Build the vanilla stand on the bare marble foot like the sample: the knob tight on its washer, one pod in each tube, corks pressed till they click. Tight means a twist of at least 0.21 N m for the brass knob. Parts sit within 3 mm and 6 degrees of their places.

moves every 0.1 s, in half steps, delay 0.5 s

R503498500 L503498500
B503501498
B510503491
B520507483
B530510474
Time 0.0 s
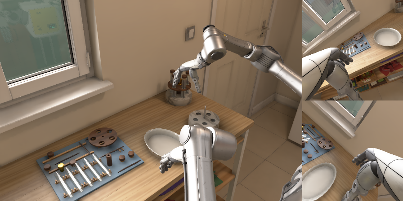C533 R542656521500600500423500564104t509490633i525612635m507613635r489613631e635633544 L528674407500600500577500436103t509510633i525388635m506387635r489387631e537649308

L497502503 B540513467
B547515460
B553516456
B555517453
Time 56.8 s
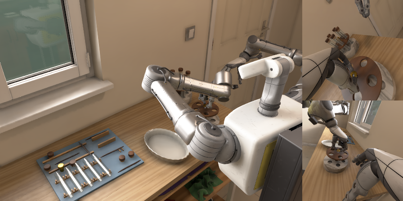C533 R618695602488593465403482484104t509490633i525612635m506613635r489613631e705650561 L576709562487599495534499406008t517466623i518431623m507451567r489453560e507642511

Lt500492497
Lt500492497
Lt500496499i500504499
Lt500500501i500501500
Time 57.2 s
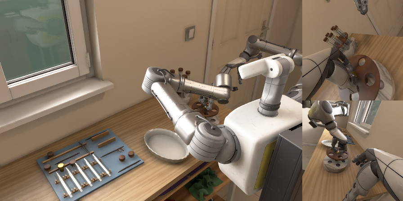C533 R618695602488593465403482484104t509490633i525612635m506613635r489613631e705650561 L576712561487599495534499406008t517466622i518431623m507451567r489453560e507644511

Lt500501500i500499500
hold
Lt500502500i500498500
Lt499506500i499495500m500501505r500502505
Lt499507500i499494500m500502508r500503507
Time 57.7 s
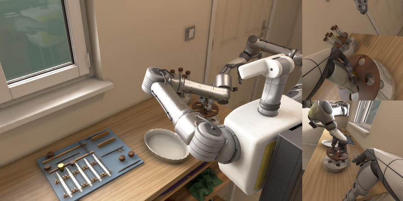C533 R619695602488593465403482484104t509490633i525612635m506613635r489613631e705650561 L576712561487599495534500406008t517465622i518431624m507451567r489453560e507644511

Li499496500m500501509r500503507
Lm500500507r500501506
Lm500500505
L500492497r500500503
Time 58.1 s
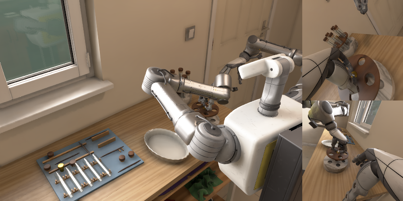C533 R618694602488593465403482484104t509490633i525612635m506613635r489613631e705650561 L576712561487599495534500406010t517467623i518430624m507451568r489453560e507644511

L500480497
L500470497
L500468497
L500474497
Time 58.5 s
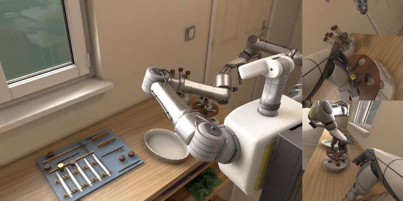C533 R618695602488593465403482484104t509490633i525612635m506613635r489613631e705650561 L576712561487599495534500406018t516473623i517425624m507453578r489456569e507644511

L497486497
hold
hold
L500498497
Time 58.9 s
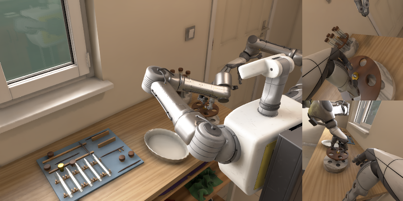C533 R618695602488593465403482484104t509490633i525612635m506613635r489613631e705650561 L576708561488599495534500406018t516473623i517425624m507453580r489456571e507641511

hold
hold
L501498496
hold
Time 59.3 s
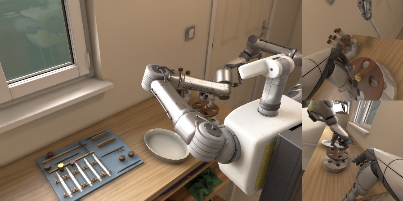C533 R618695602488593465403482484104t509490633i525612635m506613635r489613631e705650561 L576706561487599495534500406018t516473623i517425624m507453580r489456571e507640510

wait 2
Lt500501500i500499501m500500501
Lt498507506i500491508m499499513
Lt496519512i502477512m498490534
Lt494530510i506469509m499460549
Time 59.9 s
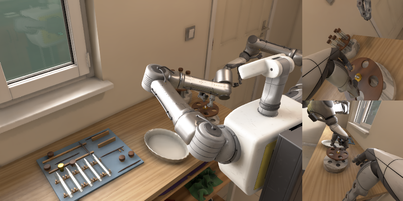C533 R618695602488593465403482484104t509490633i525612635m506613635r489613631e705650561 L576706561487599495534500406018t516473623i517425624m507453580r489456571e507640510

Lt495527504m500444540
Li506490500m502449520
Lt499508499i504495499m502470504
Lm501486500
hold
L496490496t501495500i500505500m500505499
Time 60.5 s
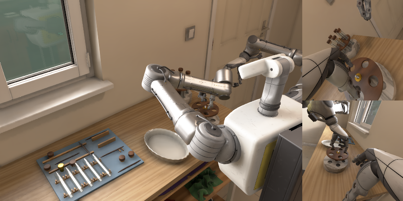C533 R618695602488593465403482484104t509490633i525612635m506613635r489613631e705650561 L576706561487599495534500406080t510502635i522393636m505419631r489456571e507640510

L489474494500498500500t501492501i500509501m500510500e493480493
L460466483500490500500t502489500i500511500m500511500e472474480
L418470469501480499500t502490500i500510500m500510500e442480462
L384484456501472499500t502490500i500510500m500510500e413492445
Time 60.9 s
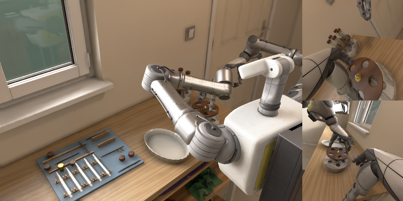C533 R618695602488593465403482484104t509490633i525612635m506613635r489613631e705650561 L576706561487599495534500406103t509509633i526388635m507388636r489456571e507640510

L367498450501468499500t502490500i500510500m500511500e406502436
L362508449503468500500t502489500i500510500m500511500e408508429
L362514449503468500500t502489500i500511500m500511500e412510421
L362512449503468500500t502489500i500511500m500511500e416510414
